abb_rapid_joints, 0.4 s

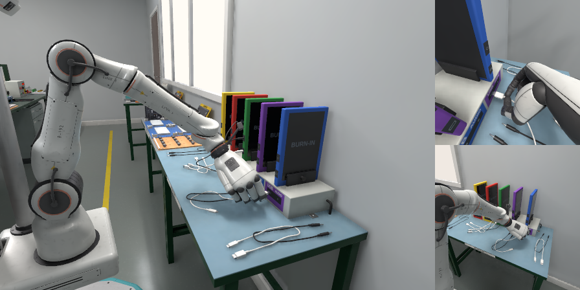R joints 4 7 118 -72 51 132, 635 -174 32, 52 -2 -85, -13 -99 -5, 0, tips 23 54 155, 27 73 157, 10 63 90, -14 61 80, -31 59 73. Torso joints 272. Base. Camera 149 -748 452, 47 83 -30, 88 -48 2
MoveAbsJ [4.3,7.4,118.2,-72.2,50.5,132.4], vmax, fine, tool0;
g_MoveTo 0.0;
Set_thumb [23.3,54.0,154.7];
Set_index [26.6,73.0,156.8];
Set_middle [9.6,63.5,90.0];
Set_ring [-14.1,60.8,80.1];
Set_little [-31.0,59.1,72.8];
Set_torso [271.9];
Set_base [0.0,0.0,0.0];

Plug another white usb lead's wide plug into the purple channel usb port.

MoveAbsJ [4.4,7.3,117.9,-71.9,50.7,131.8], vmax, fine, tool0;
g_MoveTo 0.3;
Set_thumb [25.0,60.6,151.7];
Set_index [27.8,66.7,153.0];
Set_middle [8.7,64.4,88.7];
Set_ring [-14.2,61.0,80.3];
Set_little [-30.4,58.9,73.3];
Set_base [-0.2,0.0,0.0];
